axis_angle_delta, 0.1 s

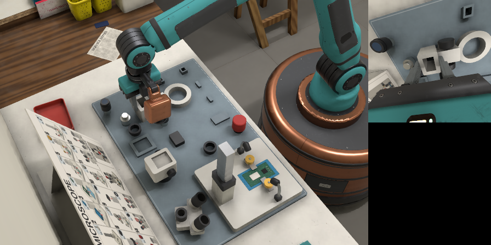R 809 -99 61, 0 0 -100, -100 2 0, 44. Camera 1164 743 1183, -30 -51 -80, -85 53 -2

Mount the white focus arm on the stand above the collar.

position: 0.1 -0.1 0.9; gripper: 3.4
